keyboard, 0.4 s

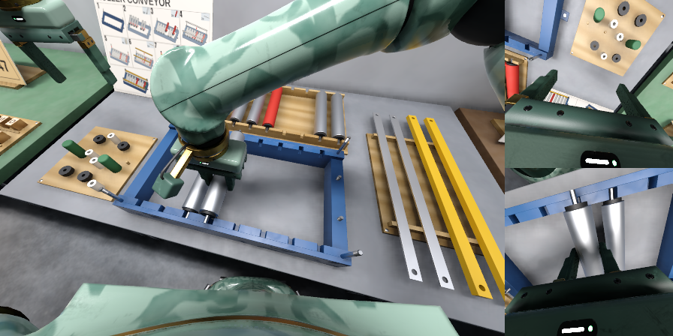R -69 320 169, -1 100 0, -97 -1 23, 37. L -375 205 372, 0 100 0, -100 0 6, 110. Base. Head 3 57. Camera 401, 0 84 54, 100 0 0

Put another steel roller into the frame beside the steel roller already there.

R> d3 f7 w5 k1 e1 x37
